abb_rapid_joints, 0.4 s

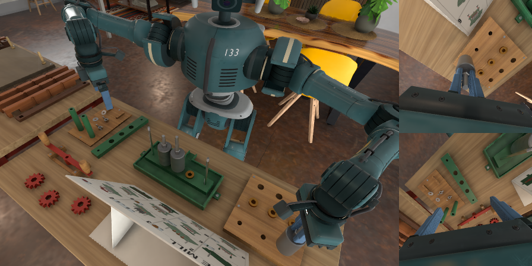R joints 142 78 -124 131 -71 97 -96, 309 -307 1027, 0 0 -100, 54 84 0, 110. L joints 90 63 -82 93 90 -98 -43, 477 361 973, 1 0 -100, -96 -28 -1, 16. Torso joints 360. Base. Camera 740 201 1475, -66 -24 -72, -38 92 5
T_ROB_R: MoveAbsJ [142.2,77.8,-123.6,131.1,-70.7,96.8,-95.7], vmax, fine, tool0;
T_ROB_R: g_MoveTo 110.0;
T_ROB_L: MoveAbsJ [90.0,62.8,-81.6,93.5,90.3,-97.8,-43.2], vmax, fine, tool0;
T_ROB_L: g_MoveTo 15.8;
Set_torso [360.0];
Set_base [0.0,0.0,0.0];

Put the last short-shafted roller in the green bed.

T_ROB_R: MoveAbsJ [142.4,77.9,-123.5,131.1,-70.5,97.1,-95.7], vmax, fine, tool0;
T_ROB_L: MoveAbsJ [91.9,55.7,-81.2,93.5,91.8,-99.3,-35.2], vmax, fine, tool0;
T_ROB_L: g_MoveTo 0.0;
Set_torso [359.0];
Set_base [-0.2,0.0,0.0];
